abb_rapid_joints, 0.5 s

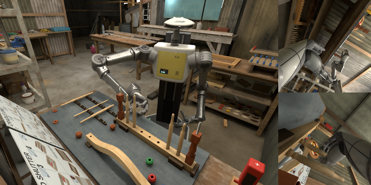R joints 72 57 -100 115 -46 -51 41, 667 -77 906, 100 -6 -1, 6 100 3, 27, tips 15 29 134, 25 72 135, 7 72 136, -11 44 71. L joints -39 10 -5 101 143 -62 17, 259 138 634, 32 -56 77, -84 22 50, 104, tips 9 10 133, 25 -112 135, 6 -113 135, -11 -113 131. Torso joints 571. Base. Camera 1268 165 1395, -82 -30 -49, -36 93 2
T_ROB_R: MoveAbsJ [72.4,57.2,-99.9,115.0,-46.0,-51.3,41.4], vmax, fine, tool0;
T_ROB_R: g_MoveTo 26.9;
T_ROB_R: Set_thumb [15.0,28.9,134.1];
T_ROB_R: Set_index [25.2,71.8,135.1];
T_ROB_R: Set_middle [6.5,72.2,135.5];
T_ROB_R: Set_ring [-10.5,43.8,71.4];
T_ROB_L: MoveAbsJ [-39.5,10.0,-5.4,100.7,142.9,-61.6,17.5], vmax, fine, tool0;
T_ROB_L: g_MoveTo 103.7;
T_ROB_L: Set_thumb [8.8,9.9,133.1];
T_ROB_L: Set_index [24.9,-112.5,134.8];
T_ROB_L: Set_middle [6.5,-112.6,135.3];
T_ROB_L: Set_ring [-11.4,-113.3,131.3];
Set_torso [571.2];
Set_base [0.0,0.0,0.0];

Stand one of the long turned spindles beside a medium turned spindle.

T_ROB_R: MoveAbsJ [72.0,58.8,-101.7,122.0,-44.1,-55.5,38.8], vmax, fine, tool0;
T_ROB_R: Set_thumb [14.8,28.7,134.0];
T_ROB_R: Set_index [25.2,71.9,135.0];
T_ROB_R: Set_ring [-10.5,43.8,70.8];
T_ROB_L: MoveAbsJ [-39.4,9.9,-5.4,100.6,142.9,-61.7,17.4], vmax, fine, tool0;
